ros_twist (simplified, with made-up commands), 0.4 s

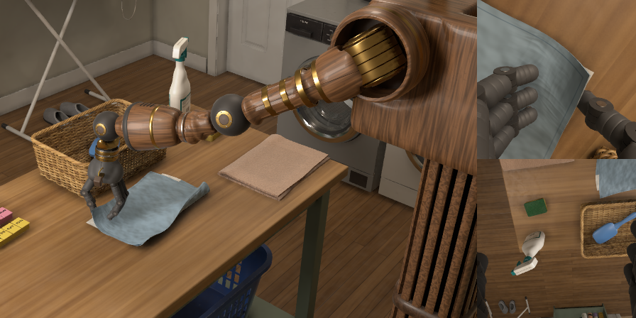R 672 32 568, 0 0 -100, 0 100 0, 126, tips 0 -75 145, 23 74 147, 0 74 147, -23 74 147. L 656 491 38, -3 17 -99, 87 48 5, 34, tips 0 26 145, 23 -25 147, 0 -25 147, -23 -25 147. Camera -537 1539 1129, 51 -70 -51, -79 -61 5

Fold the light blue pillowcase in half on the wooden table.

right_twist: {linear: {x: 0.000, y: 0.000, z: 0.000}, angular: {x: 0.00, y: 0.00, z: 0.00}}
right_gripper: {position: 0.126}
right_thumb: {thumb_x: 0.000, thumb_y: 0.000, thumb_z: 0.000}
right_index: {index_x: 0.000, index_y: 0.000, index_z: 0.000}
right_middle: {middle_x: 0.000, middle_y: 0.000, middle_z: 0.000}
right_ring: {ring_x: 0.000, ring_y: 0.000, ring_z: 0.000}
left_twist: {linear: {x: 0.011, y: 0.009, z: 0.013}, angular: {x: 0.00, y: 0.00, z: 0.00}}
left_gripper: {position: 0.050}
left_thumb: {thumb_x: 0.000, thumb_y: 0.015, thumb_z: 0.000}
left_index: {index_x: 0.000, index_y: -0.015, index_z: 0.000}
left_middle: {middle_x: 0.000, middle_y: -0.014, middle_z: 0.000}
left_ring: {ring_x: 0.000, ring_y: -0.013, ring_z: 0.000}
